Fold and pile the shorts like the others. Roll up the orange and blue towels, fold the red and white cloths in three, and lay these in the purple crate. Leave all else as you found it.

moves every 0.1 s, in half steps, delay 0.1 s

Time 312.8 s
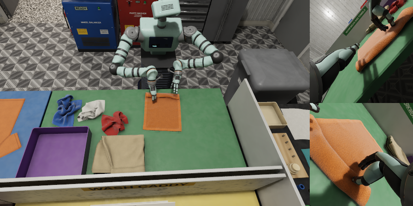C555 R508781464501599510511510401033t513517604i517562605m503562605e435750503 L550783483498591458508542590025t546413563i522379581m504371586e619721512

L500530509496500500500e505550509
L499526506e506542511
L499524506e499528506
L500520504e496516500
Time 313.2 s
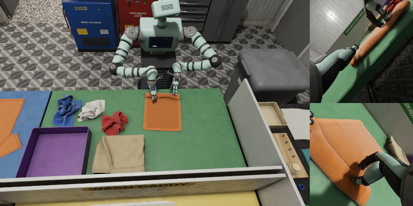C555 R508781464501599510511510401033t513517604i517562605m503562605e435750503 L550790485498589455508545589025t546413563i522379581m504371586e619731514

R499498502 L500514504e496510500
Le497504501
hold
hold
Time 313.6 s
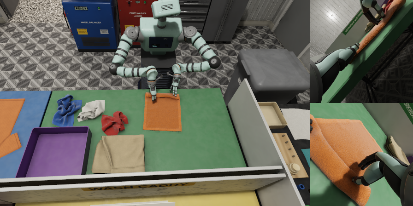C555 R508781463501599510511510401033t513517604i517562605m503562605e435750503 L550794485498589455508545589025t546413563i522379581m504371586e619733514

hold
R499478502
R501458503497500501500
R498462508487504500500
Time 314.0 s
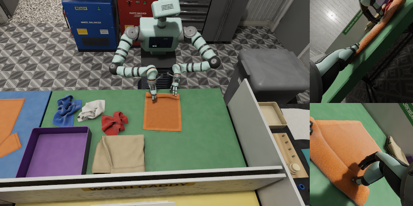C555 R508778464500600510511510401033t513517604i517562605m503562605e435749503 L550794485498589455508545589025t546413563i522379581m504371586e619733514

R495474515476508500500
R491482529469508501500
R488486541466508502500 L499498502498500499500
R483490550466510502500
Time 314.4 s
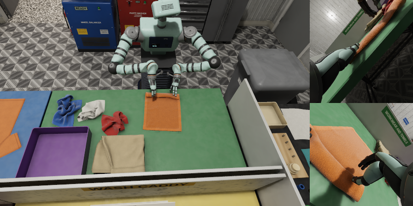C555 R507773467500600491506491401033t513517604i517562605m503562605e433748503 L550794485498589455508545589025t546413563i522379581m504371586e619733514

R481494555469510501500
R483496556475508501500 L499496502
R483496550479506501500
R490498531488504501500
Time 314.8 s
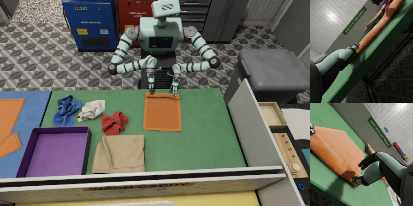C555 R503772478499595469500469405033t513517604i517562605m503562605e431753507 L550794485498589454508546589025t546413563i522379581m504371586e619734514

hold
hold
hold
hold
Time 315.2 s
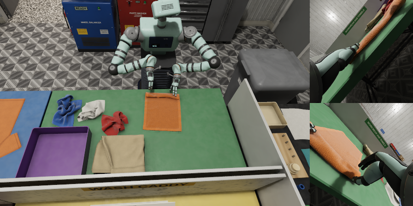C555 R502772480498594466499466406033t513517604i517562605m503562605e431757509 L550794485498589454508546589025t546413563i522379581m504371586e619734514

Rt513504501i501509500m500504501
Rt534522494i502529496m500517503
Rt543540481i504548485m500546495
Rt530552467i504544480m500557482
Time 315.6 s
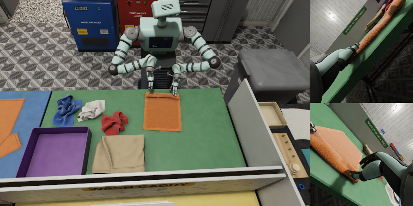C555 R502772480498594466499466406038t537528603i519582604m503574608e431757509 L550794485498589454508546589025t546413563i522379581m504371586e619734514

Rt501553462i503527481m501544479
R500496504t489535474i501512489
Rt487517487i501505494m500508493
Rt493504499i500503497m500503497
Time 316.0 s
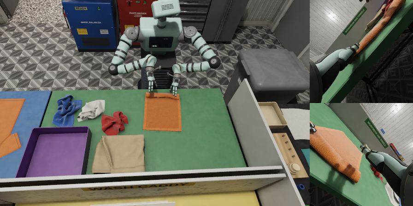C555 R502772480498594466499466406026t552584564i522619583m504627588e431757509 L550794485498589454508546589025t546413563i522379581m504371586e619734514

Rt496501501i500502497m500501498
R501504507498500499500i500501498
R500512513496500500500i500501498m500499500
R500518518493498501500t500501499i500501499m500499500
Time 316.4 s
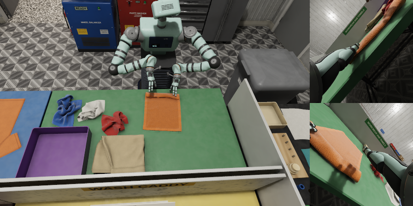C555 R502773481498594465499465406024t547586564i522619583m504626589e431757509 L550794485498589454508546589025t546413563i522379581m504371586e619734514

R500522518493500501500i500502497m500499500
R500526518494500499500m500504495
R500530518494500499500
R501530516493500501500
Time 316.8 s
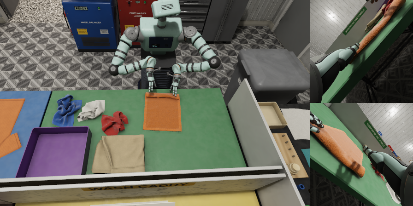C555 R502779484498592460499460408022t547587563i522619584m504624591e430761512 L550794485498589454508546589025t546413563i522379581m504371586e619734514

R500532513493500501500
R501532512493500501500
R501530512494500499500e497514512
R500528509
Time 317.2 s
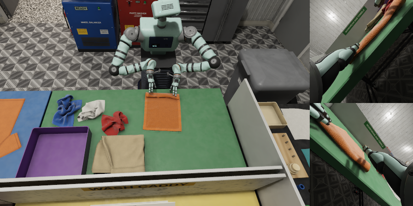C555 R502787486498589455499455411022t547587563i522619584m504626589e430764514 L550794485498589454508546589025t546413563i522379581m504371586e619734514

R499526506
R500522504
R500516504
R500508504
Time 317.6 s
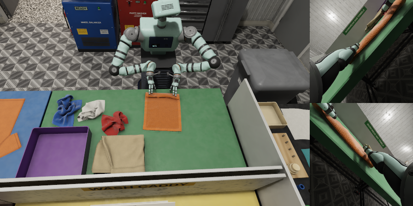C555 R502793487498589455499454411023t547587563i522619584m504626589e430766516 L550794485498589454508546589025t546413563i522379581m504371586e619734514

hold
hold
R500502500496500500500 L500504500497500501500
R499508497493500501500 L499510497493500501500e499522506
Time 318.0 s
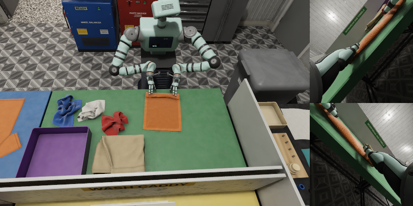C555 R502794488498589454499454411023t547587563i522619584m504626589e430766516 L550794485498589454508546589025t546413563i522379581m504371586e619734514

R498506490 L498508490e501520507
R500500482497500501500 L500502482e500508504
R499498478 L499498479498500499500e499496497
R499498479498500499500 L499498479
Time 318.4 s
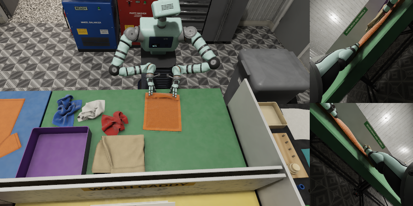C555 R502795485497587451500451413023t547587563i522619584m504626589e430764515 L550796483498588452508548587025t546413563i522379581m504371586e619737515

R497498479 L499498479
R497498479 L499498479
R499498479e501476483 L499498479497500501500
R500498480 L499498479
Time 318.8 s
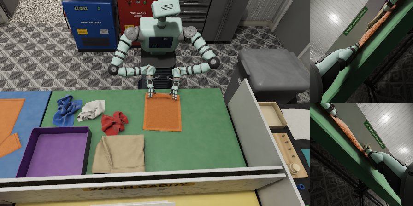C555 R502796479498587451499451413023t547587563i522619584m504626589e429761512 L549796477498587451508549587025t546413563i522379581m504371586e619735514

R499498479 L499498479
R498498481498500499500 L498498481
R499498488 L499498488
Le494494495
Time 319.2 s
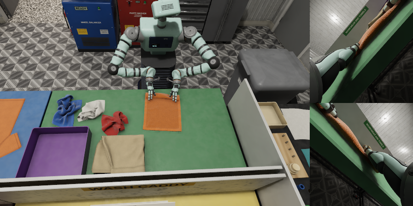C555 R502796474498587450499450413023t547587563i522619584m504626589e429757510 L549796472498587450508550586025t546413563i522379581m504371586e618734514

hold
hold
R498496495 L500494496
R499496488 L500492487
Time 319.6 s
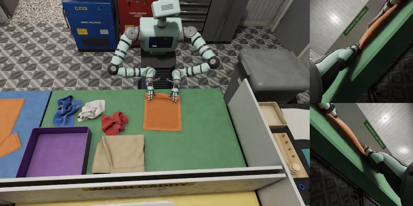C555 R502796474498587450499450413023t547587563i522619584m504626589e429757510 L549796472498587450508550586025t546413563i522379581m504371586e617733513

R501496485 L499494484
R499496484 L498496486
R498496486e502482490 L498496486
R500494487 L499494484
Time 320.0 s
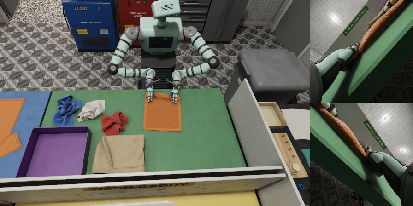C555 R501796470498587450499450413023t547587563i522619584m504626589e429755509 L549796468498587450508550586025t546413563i522379581m504371586e617732512

R500496487 L498494486
R498496486 L499496488
R500496491 L499498493
hold
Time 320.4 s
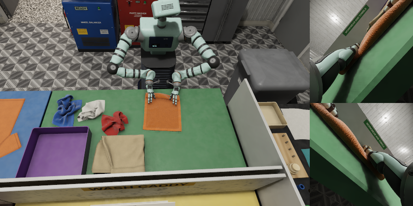C555 R501795467498587450499450413023t547587563i522619584m504626589e429753507 L549795465498587450508550586025t546413563i522379581m504371586e616731512

R499496502
hold
R499494502 L501494503
R501484503 L501484503e499486497
R500472504 L499472502e500478496
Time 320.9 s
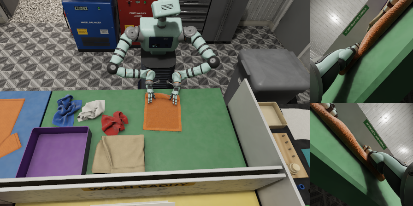C555 R501795467498587450499450413023t547587563i522619584m504626589e429752507 L549795465498587450508550586025t546413563i522379581m504371586e616731512

R499462506 L498460504e505474498
R500456504504498502500 L500454504503502499500e508470502
R503450504510496502500 L498450504510504498500e506450501
R505446503517494501500 L496448505518506495500
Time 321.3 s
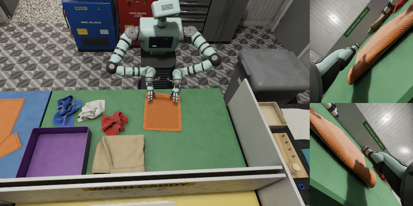C555 R501788467498587451500451413023t547587563i522619584m504626589e428750506 L549788465497587451508549587025t546413563i522379581m504371586e617725512

R508446502522492501500e495452482 L491446505520508494500
R512446503521492503500e501450478 L488446503521508497500
R514448502519492502500 L486450502520508496500
R514452502519492502500 L487452505518508495500
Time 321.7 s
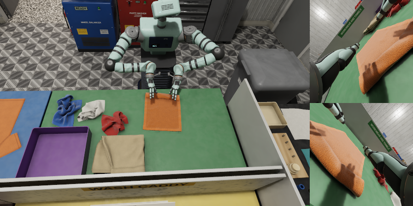C555 R503776468498594466506466406022t547587563i522619584m504626589e428740503 L547776466498594466515534593025t546413563i522379581m504371586e618711512

R514460504517494501500 L487458505517506497500
R512468503513496501500 L487466505512504499500
R508480502506496501500 L492480503507502499500
hold
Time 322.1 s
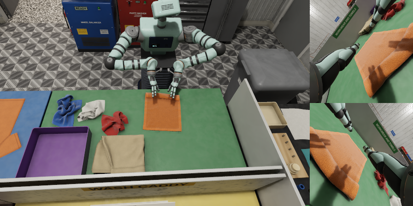C555 R506769469498597477511477403022t547587563i522619584m504626589e429733500 L544768467499597476520524595025t546413563i522379581m504371586e617702513

L499496502
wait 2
Lt509506503i499504504m500502502
Lt519527517i498513513m500511509
Lt512552532i496524519m500522516
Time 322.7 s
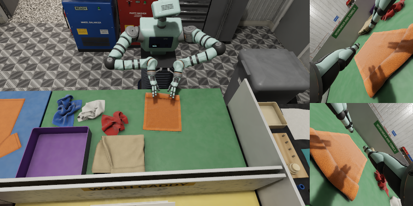C555 R506768469499597477512477403022t547587563i522619584m504626589e429732500 L544768467499597477520523595026t548414563i522380583m504372586e616701513

Lt483572538i497524517m500530515
Lt451573525i498519510m500525510
Lt454549511i499510505m500516505
Lt471526499m500508502
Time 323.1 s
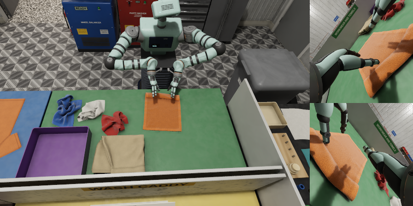C555 R506768469499597477512477403022t547587563i522619584m504626589e429732500 L544768467499597477520523595067t543484604i518407602m504402604e616701513

Lm500504500
Lt495505498
Rt503498501i500501499 Lt498502499
Rt514487507i499494506m500497501
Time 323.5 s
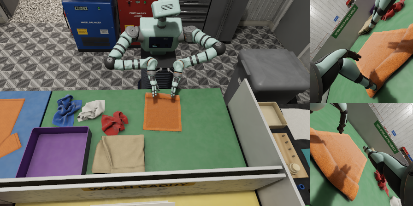C555 R506768469499597477512477403022t547587563i522619584m504626589e429732500 L544768467499597477520523595081t514510603i518411604m504410605e616701513

Rt518464522i497483514m500489508
Rt503440535i497478516m500475514
Rt469426535i497479513m500469513
Rt450435520i498485507m500476507
